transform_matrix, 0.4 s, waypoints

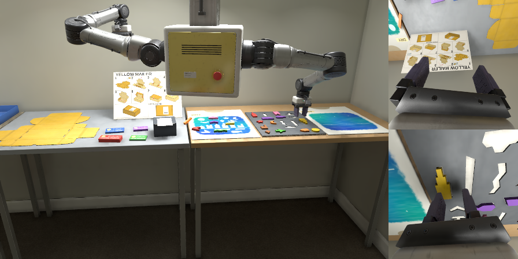R 489 -492 56, 0 0 -100, -34 94 0, 38. L 366 515 446, 0 0 -100, 0 100 0, 94. Base. Camera -1267 -189 613, 92 17 -36, 18 -98 -1
right matrix: -0.941 -0.338 0.001 0.489 -0.338 0.941 0.000 -0.492 -0.001 0.000 -1.000 0.056; gripper: 0.038
left matrix: -1.000 -0.001 0.000 0.366 -0.001 1.000 0.000 0.515 0.000 0.000 -1.000 0.446; gripper: 0.094
base: 0.000 0.000 0.000

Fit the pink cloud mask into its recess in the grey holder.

right matrix: -0.681 -0.732 -0.003 0.481 -0.732 0.681 -0.001 -0.327 0.003 0.002 -1.000 0.066; gripper: 0.035
left matrix: -1.000 -0.001 0.000 0.366 -0.001 1.000 0.000 0.515 0.000 0.000 -1.000 0.447
